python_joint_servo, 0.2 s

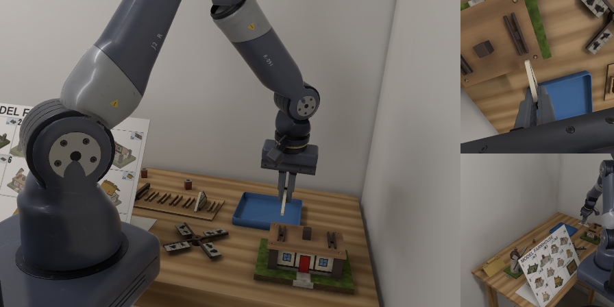R joints 40 38 97 13 39 -57, 419 -262 945, 18 3 -98, -12 99 1, 6. Torso joints 565. Base. Camera -396 -392 1305, 90 29 -32, 32 -94 6
arm.servo_j([0.701, 0.669, 1.692, 0.227, 0.677, -0.995])
arm.gripper.move(0.006)
torso.move(0.565)
base.move(0.000, 0.000, 0.000)

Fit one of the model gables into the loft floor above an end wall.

arm.servo_j([0.811, 0.667, 1.634, 0.216, 0.750, -1.102])
arm.gripper.move(0.000)
